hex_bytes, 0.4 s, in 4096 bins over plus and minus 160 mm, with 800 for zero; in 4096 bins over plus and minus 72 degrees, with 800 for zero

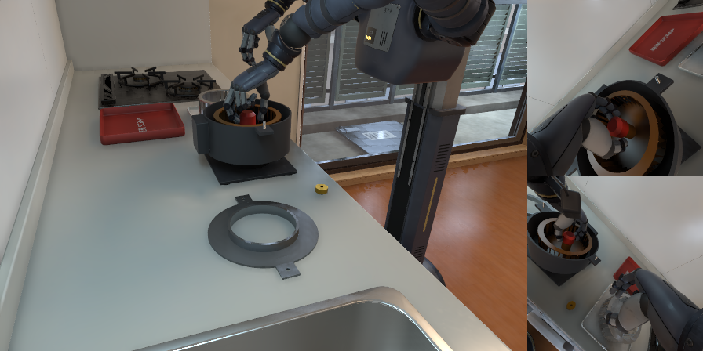R -9 249 1163, 0 100 0, -85 0 -52, 33, tips 15 23 124, 24 70 125, 7 71 126, -10 40 66, -22 39 60. L -32 329 920, 0 100 -1, 98 0 18, 42, tips 15 -18 124, 24 -75 125, 6 -75 126, -10 -40 65, -22 -40 59. Base. Camera 454, 1 47 88, 100 -2 0

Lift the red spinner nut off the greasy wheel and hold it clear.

800800800800800800A8A8008008008008008008008008008008008008008008008038017FC7FB7FEB349088008008008008008008008008008007FC810800800800800800800
